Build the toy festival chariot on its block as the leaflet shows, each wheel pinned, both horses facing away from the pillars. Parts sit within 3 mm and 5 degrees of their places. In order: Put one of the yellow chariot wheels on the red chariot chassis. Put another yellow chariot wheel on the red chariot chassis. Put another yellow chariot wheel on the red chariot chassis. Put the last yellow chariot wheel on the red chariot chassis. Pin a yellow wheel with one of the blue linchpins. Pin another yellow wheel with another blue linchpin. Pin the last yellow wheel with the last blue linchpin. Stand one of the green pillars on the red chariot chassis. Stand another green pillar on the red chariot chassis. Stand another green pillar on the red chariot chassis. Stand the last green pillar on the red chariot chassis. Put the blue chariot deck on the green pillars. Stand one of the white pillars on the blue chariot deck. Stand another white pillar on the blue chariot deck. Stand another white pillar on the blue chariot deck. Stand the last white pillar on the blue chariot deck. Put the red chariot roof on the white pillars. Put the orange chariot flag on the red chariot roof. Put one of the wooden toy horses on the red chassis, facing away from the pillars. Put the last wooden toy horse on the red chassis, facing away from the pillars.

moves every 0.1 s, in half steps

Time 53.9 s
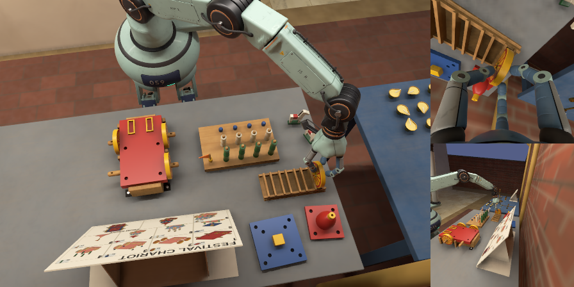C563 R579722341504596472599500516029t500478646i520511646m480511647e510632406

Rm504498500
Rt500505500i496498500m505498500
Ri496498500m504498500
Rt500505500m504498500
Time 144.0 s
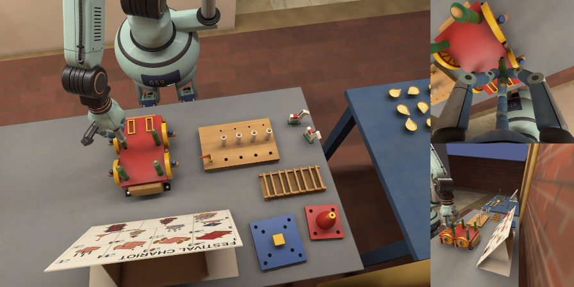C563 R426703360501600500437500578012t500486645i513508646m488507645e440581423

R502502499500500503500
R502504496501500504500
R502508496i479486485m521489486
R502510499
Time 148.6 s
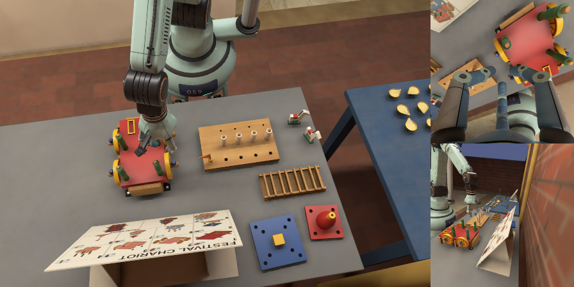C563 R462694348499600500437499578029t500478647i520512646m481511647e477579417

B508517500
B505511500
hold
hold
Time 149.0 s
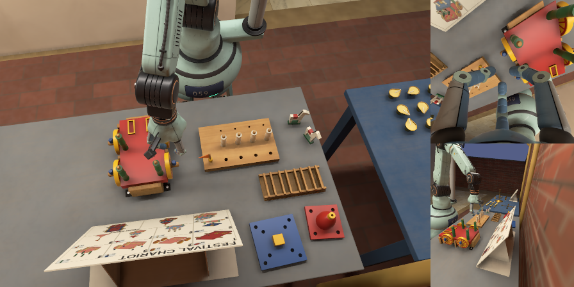C563 R468694346498600500437499578029t500478647i520512646m481511647e483579415

R497500500500500500500
hold
hold
hold
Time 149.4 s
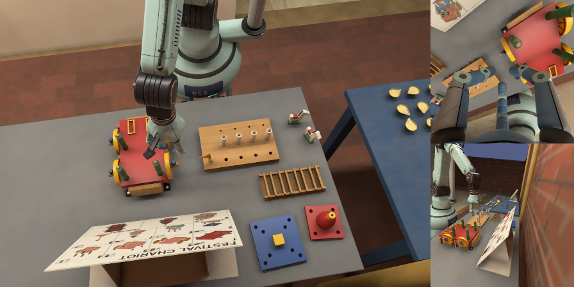C563 R467694346498600500437499578029t500478647i520512646m481511647e482579415

R498500501
hold
hold
R503480498500498500500t500495500i504502501m496502500
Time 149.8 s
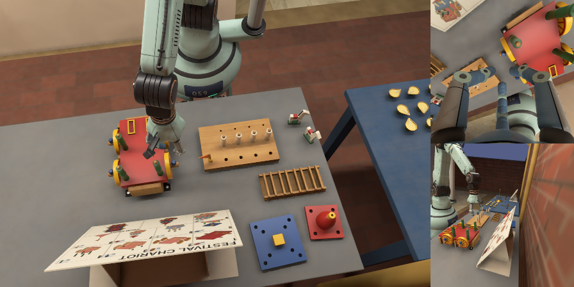C563 R467694347498600500437499578029t500478647i520512646m481511647e482579415

R511464491500496500500t500483500i514508501m486508500
R530470477500488500500t500483500i514508500m485508500
R554488458500478500500i511506500
R575504440502468499500
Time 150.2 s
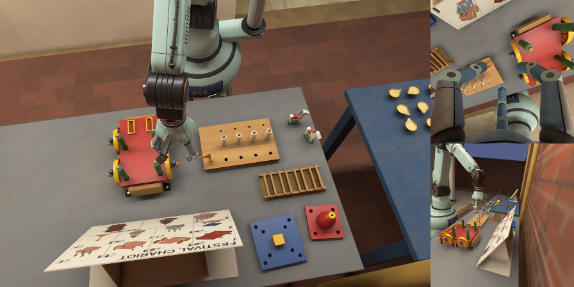C563 R476688340498600500428499569061t500461647i533519647m466519647e484579415

R587516430502462499500
R594522425500458497500
R597522425499458498500
R597520425499460498500
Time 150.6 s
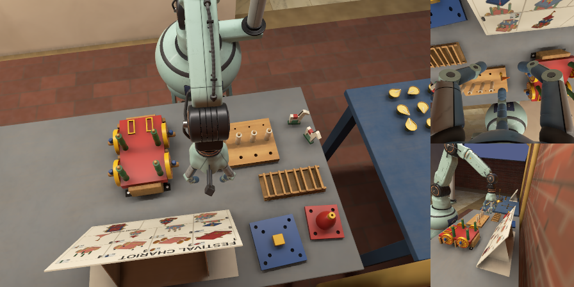C563 R497693324498600501410498544063t500460647i534520647m465520647e489586401

R595520424499460498500
R597522423499458496500
R595522424499458496500
R597522423499458498500
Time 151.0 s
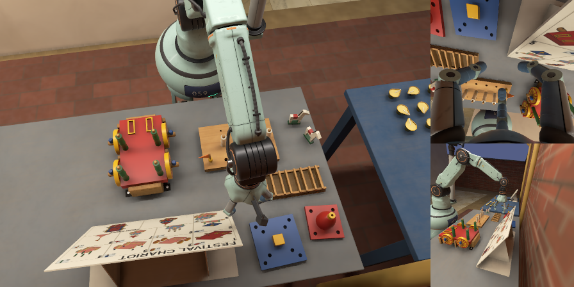C563 R518697307499600501401499514063t500460647i534520647m465520647e498598386

R595522424499460498500
R595524427498460497500
R587532430498462497500
R567554446499472498500
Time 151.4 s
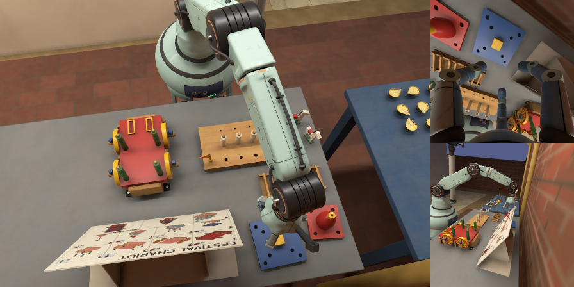C563 R538704292499600501401500485063t500460647i534520647m465520647e508618373

R542580465499482498500
R519594483
R505594494
R499572498
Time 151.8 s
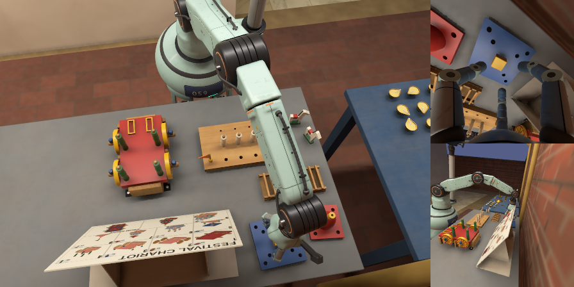C563 R542723289500600501402500480063t500460647i534520647m465520647e513633367

R499546498
R500524500
hold
hold
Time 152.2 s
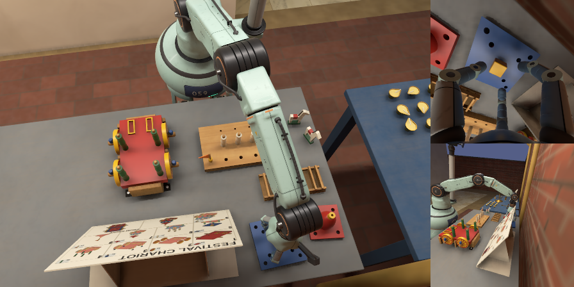C563 R542727289500600500402500480063t500460647i534520647m465520647e513635366

R498500501500498500500
hold
R500500500
R500502500
R497516502
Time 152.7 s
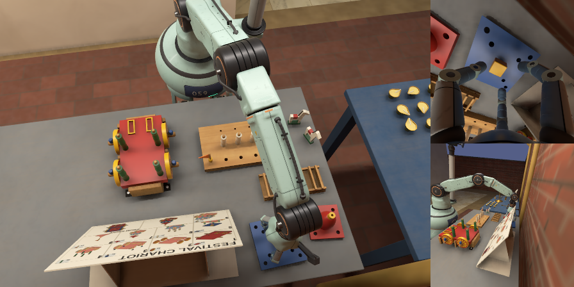C563 R541727289500600500402500479063t500460647i534520647m465520647e513635366

R491530505
R492534503
R498532501
R500520500
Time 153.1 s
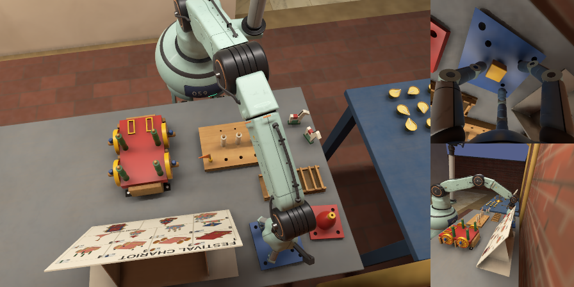C563 R540734289500600500402500479063t500460647i534520647m465520647e513638365

R500506500
hold
Rt500505500i495497500m505498500
hold
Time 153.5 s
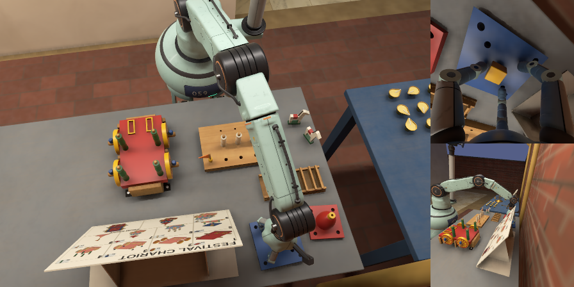C563 R540735289500600500402500479059t500463647i532519647m467519647e513638365

Rt500505500m505498500
Rt500505500i495497500m505497500
Rt500501500i495497500m505497500
Rm505497500
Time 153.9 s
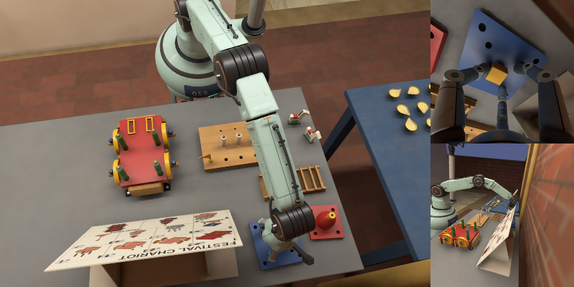C563 R540735290500600500402500479048t500466647i527515647m473516647e513638365

Rt500499500i495497500m505497500
Ri495497500m505497500
Ri495497500m505497500
Ri495497500m505497500
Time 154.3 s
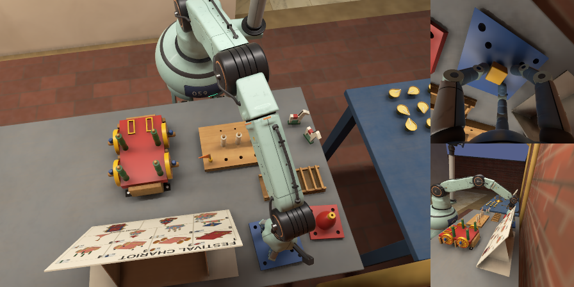C563 R540735289500600500402500479040t500465647i521512647m479512647e513638365

Ri495497500m505497500
Ri495497500m505497500
Ri495497500m505497500
Ri495497500m505497500
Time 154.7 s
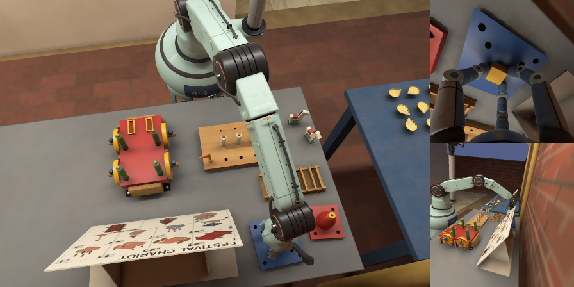C563 R540735289500600500402500479032t500465647i516510647m484510647e513638365

Rt500502499i498499499m502499499
Rt500511497i489493494m511493494
Rt500520493i480487486m520488486
Rt500526490i475484481m525484481
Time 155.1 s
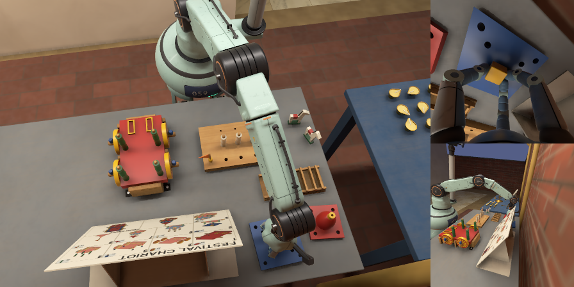C563 R540735289500600500402500479019t500467646i506508643m494508643e513638365

Rt500526489i482485485m517485485
Rt500527489i485484488m514485489
Ri486484488m513484489
Rt500525490i487483488
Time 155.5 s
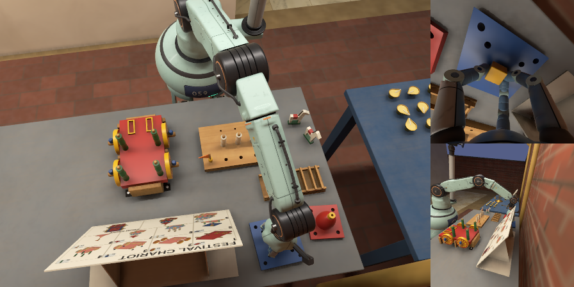C563 R540735289500600500402500479018t500467646i506507643m494507643e513638365

Rm512483489
R500496500
R500480500
R500456500t500526489i488482488m511482489
R500426500
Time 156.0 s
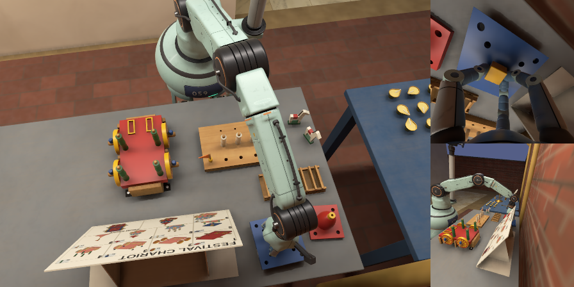C563 R540731289500600500402500479018t500467646i506507643m494507643e512635366

R496402505500498500500
R487388515500492500500i489482489m509482490
R472388529500486500500
R454404548500478500500i490482489
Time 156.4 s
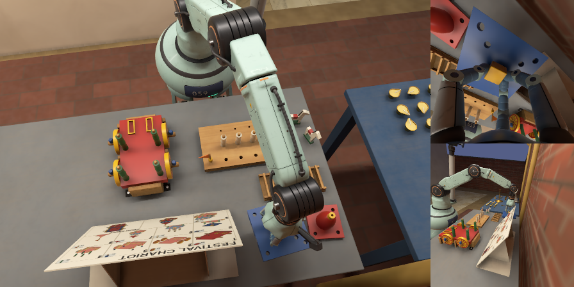C563 R536706294500600499404500471018t500467646i506507643m494507643e509620372

R437422566500468500500
R424446581503460500500t500527488i491482489m508482490
R419466588503456500500i492481490m507482490
R413478587501456502500
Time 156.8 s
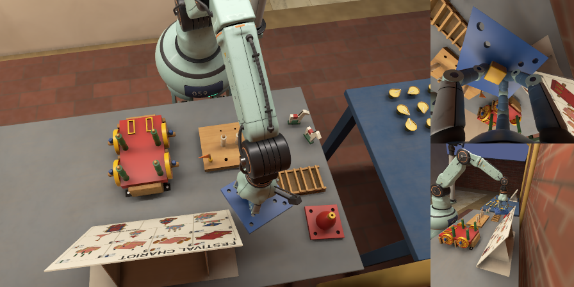C563 R520695311500600499417500444018t500466646i506506643m494506643e500598387

R411482584501456502500i493481490m506482491
R404484582503452500500
R399484575503452500500
R395484566501454502500t500528488i494481491m505482492
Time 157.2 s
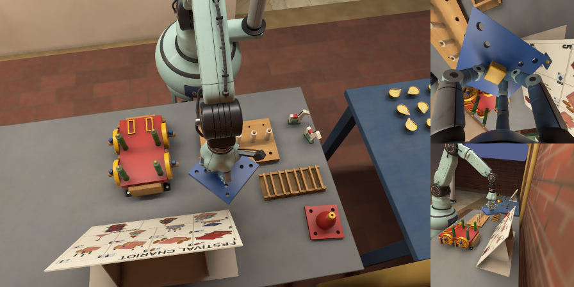C563 R501692326501600499438500422018t500466646i506506643m494506643e491586402

R393484557501454502500
R388484548501452502500
R383486542501454502500
R380486537501454502500
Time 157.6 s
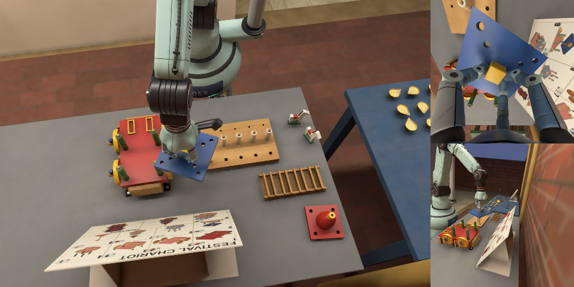C563 R477688337501600499468499405018t500466646i506506643m494506643e484580413

R378484531501454502500
R381484526501456502500
R386488525501456502500t500529487i495481491m504482492
R403500522501464502500
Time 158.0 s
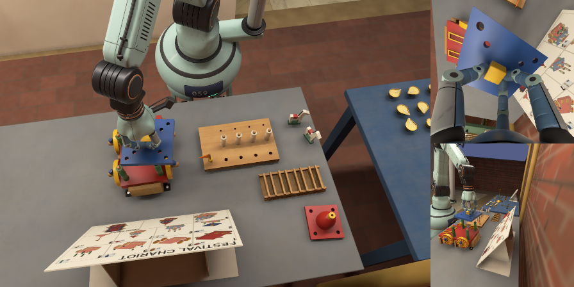C563 R449685344501600499505499400018t500466646i506506643m494506643e479579415

R424514516502472503500
R455528510502482503500
R482534503
R496522501
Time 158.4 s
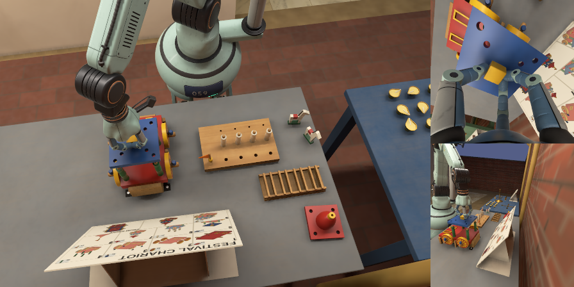C563 R441691346500600500516500401018t500466646i506506643m494506643e475581412

R497506500
hold
hold
hold
R502502496i496481492m503482493
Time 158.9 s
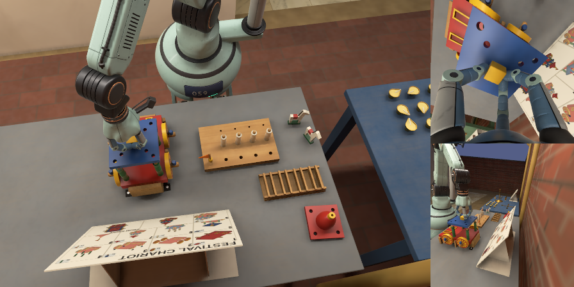C563 R441691346500600500516500401018t500466646i506506643m494506643e475581412

R502506493501500502500
R502508496
R502510499
R500510500
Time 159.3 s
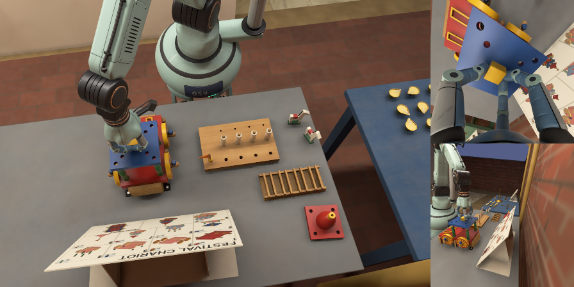C563 R441693345499600500516501401018t500466646i506506643m494506643e474582410

R500508500
R500508500
R500510500
R500510500
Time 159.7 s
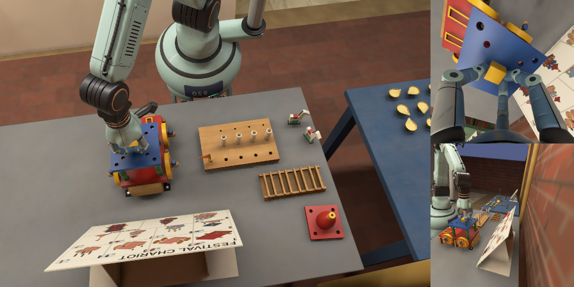C563 R441695345499600500516501401018t500466646i506506643m494506643e474582409

R500510500
R500510500
R501508502
R501506502
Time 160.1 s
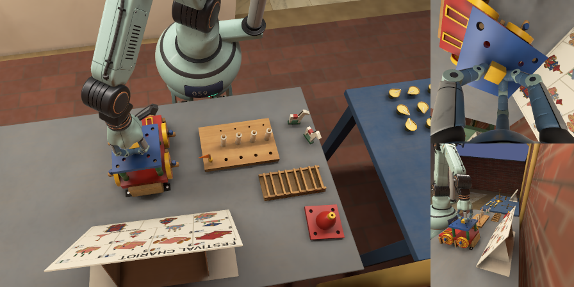C563 R441698345499600500516501401018t500466646i506506643m494506643e473583408

R500502500
hold
hold
R500500500
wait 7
Rt500525489i496484493m503485494
Rt500511497i497495498m502495498
Rt500499500i501500500m499500500
Rt500497500i503501500m497501500
Rt500496500i504502500m496502500
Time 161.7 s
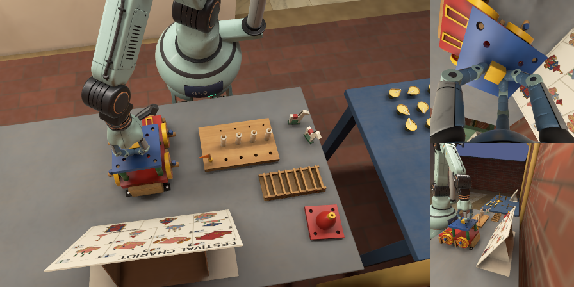C563 R441698345499600500516501401022t500463646i507507644m493507643e473583408

Rt500487500i523512502m477512502
Rt500487500i529514502m472514502
Rt500494500i521510502m479510502
Rt500504500m490504501
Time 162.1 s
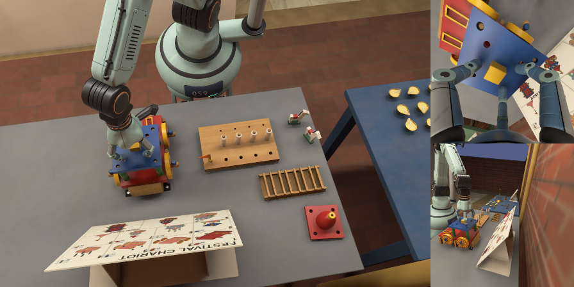C563 R441698345499600500516501401060t500452646i528517646m472517645e473583408

Rt500509500
Rt500508500
hold
hold
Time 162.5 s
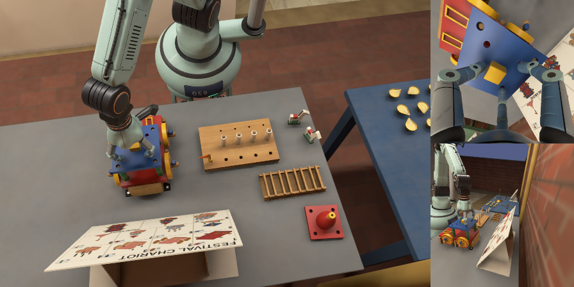C563 R441698345499600500516501401062t500461646i533520646m466519646e473583408

R500480500
R500458500t500506500i496497500m504497500
R504436502t500512500i491494500m510494500
R510424503t500512500i490494500
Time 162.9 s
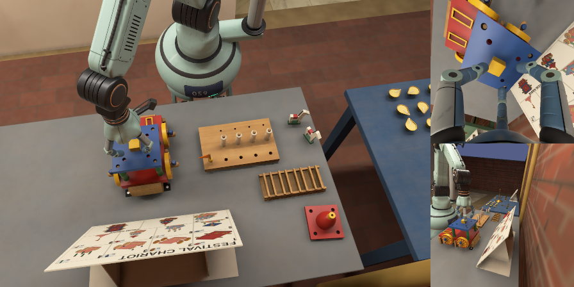C563 R441689345499600500516500401052t500466647i530517646m470517646e475581412

R530446512500502500500t500511500i490495500m510495500
R553480520500504500500t500503499i496498499m504498499
R578516529500506500500t500511496i487493495m513493495
R591542533502508499500t500502499i498499499m502499499
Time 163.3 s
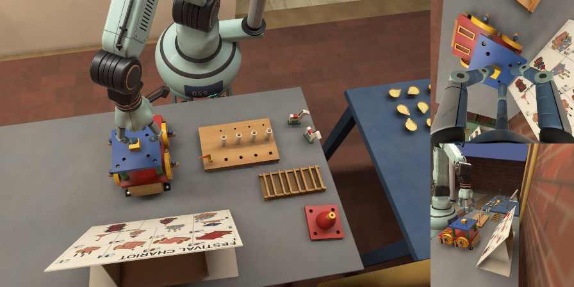C563 R452684349499600500513500401030t500477645i520512645m480512645e481577420

R599554537502508499500t500510497i489493496m511494496
R602556537499508498500t500496502i504502503m497502503
R606556539499508498500t500503499i495497498m505497498
R603554539500508497500t500494502i506503503m494503503
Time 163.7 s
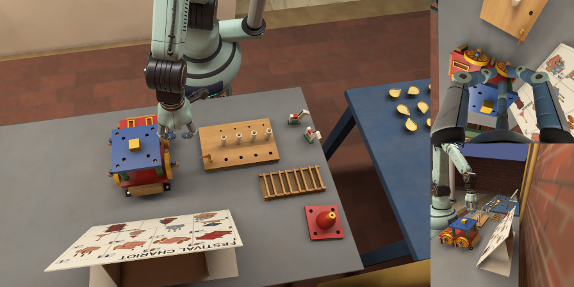C563 R472694356499600500507500400020t500481645i516509644m485509644e485576423

R603556539500510497500t500497502m496502502
R602558537500510497500t500496502
R594554533500508497500
R580548529500506497500
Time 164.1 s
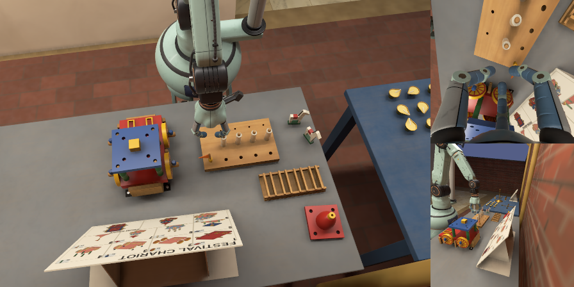C563 R495707365499600500501500400029t500477646i520511646m481511646e489577420

R552542518
R525536509
R507522502
hold
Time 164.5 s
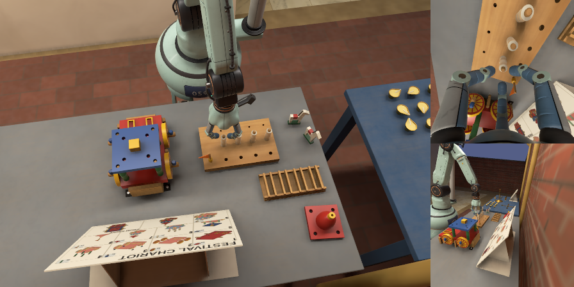C563 R504715368500600500499500400029t500477646i520511646m481511646e492580415

hold
hold
R502512499500502500500
R503526498
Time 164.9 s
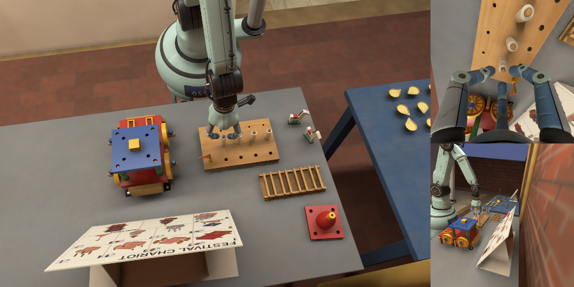C563 R504716368500600500498500400029t500477646i520511646m481511646e492580413

R503532498
R500532497
R499530498
R498524501
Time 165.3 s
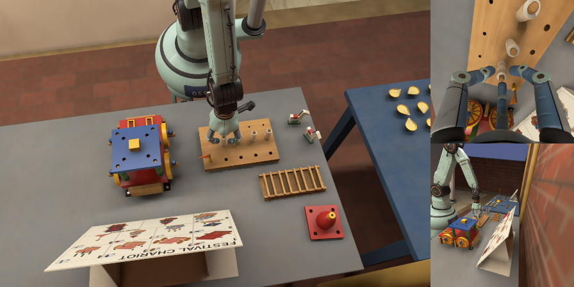C563 R505724368500600500498500400029t500477646i520511646m481511646e494583407

R500514503
hold
R500500500
Rt500505500i496498500m504498500
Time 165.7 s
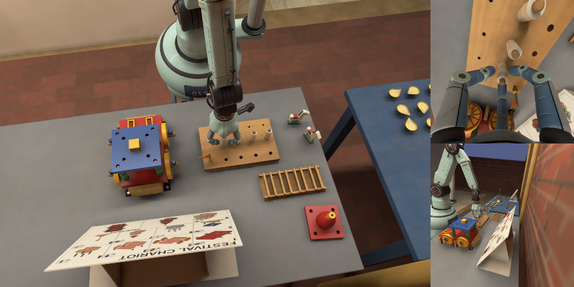C563 R505725368500600500498500400029t500477646i520511646m481511646e494584405

hold
Rt500505500m504498500
Rt500505500i496498500m504498500
Rt500505500i496498500m504498500
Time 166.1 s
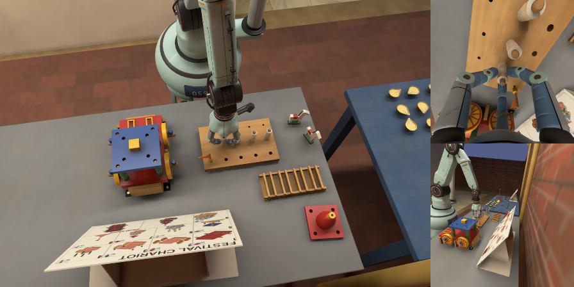C563 R505725368500600500498500400018t500484647i515509646m485509647e494584405

Rt500505500m504497500
Rt500501500i499500500m501499500
Rt500507496i491495495m509494495
Rt500514492i482490489m518490488
Rt500519489i476486484m524486483
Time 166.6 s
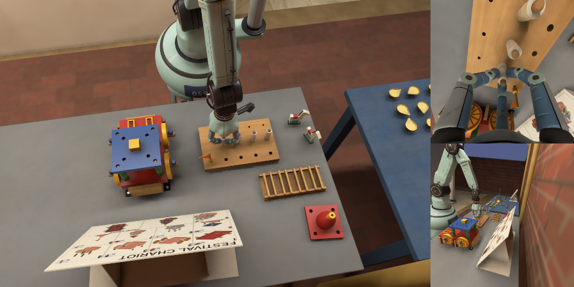C563 R505725368500600500498500400013t500487646i514508646m487507646e494584405

Rt500517490i477487485m523487484
Ri478487485
hold
hold
R500478500
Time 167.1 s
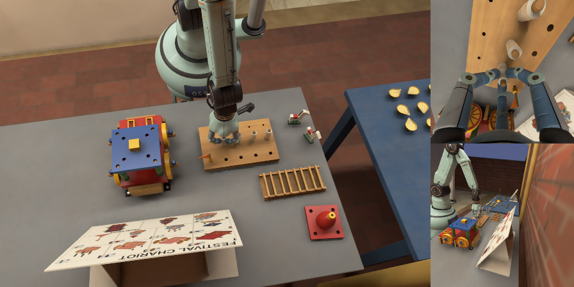C563 R505725368500600500498500400012t500487645i513507646m488507646e494584405

R500452500
R494424499
R485406497
R455406491
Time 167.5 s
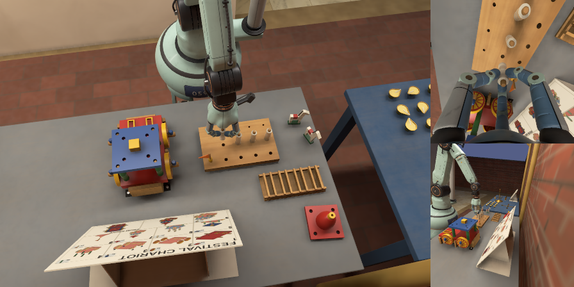C563 R503710368500600500498500400012t500487645i513507646m488507646e490578419

R422422487500500500500
R398434483
R390444482
R387448481
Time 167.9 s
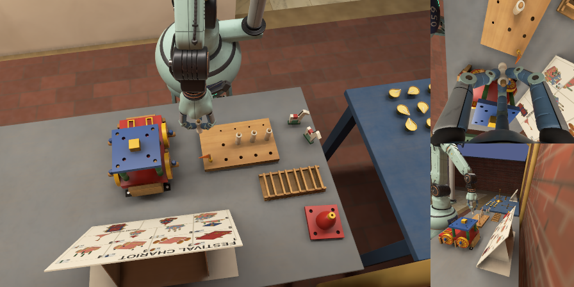C563 R483694364501600499498499400012t500487645i513507646m488507646e486574431

R386448480
R383448479
R390454482
R405470482
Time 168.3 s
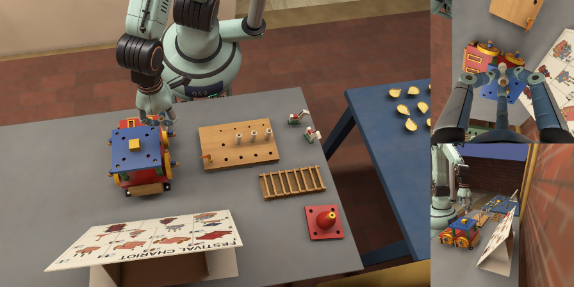C563 R461684361501600499498499400012t500487645i513507646m488507646e484574430

R427490488
R457514493
R480530497
R494524499
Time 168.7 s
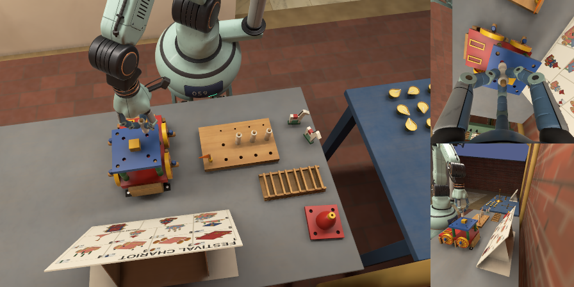C563 R448685359500600500498500400012t500487645i513507646m488507646e481576425

hold
hold
Rt500516491m523489485
hold
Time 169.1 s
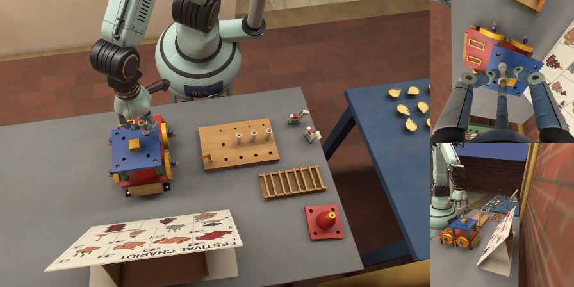C563 R447686359500600500498500400012t500487645i513507646m488507646e481576424

R500502500497500500500
R500504503496500501500
R500506503496500501500
R501508502
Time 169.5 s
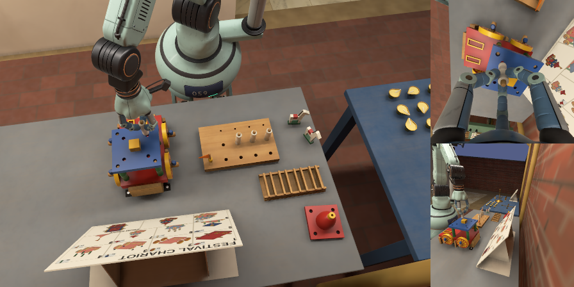C563 R447687359500600497498497400012t500487645i513507646m488508646e481576425

R500510500
R500510500
R500510500
R500510500
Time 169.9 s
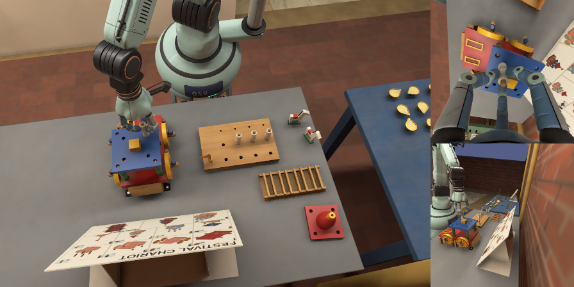C563 R447689359500600497498497400012t500487645i513507646m488508646e481576424

R500510500
R500508500
R501506502
hold
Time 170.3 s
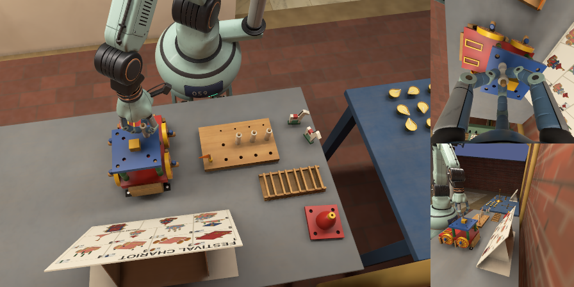C563 R447690359500600497498497400012t500487645i513507646m488508646e481576423

R500502500i477488485
hold
Rt500512493i482491489m518491489
Rt500504498i494497497m506497497
Rt500499500i501500500m499500500
Rt500497500i503501500m497502500
Rt500495500i504502500m496502500
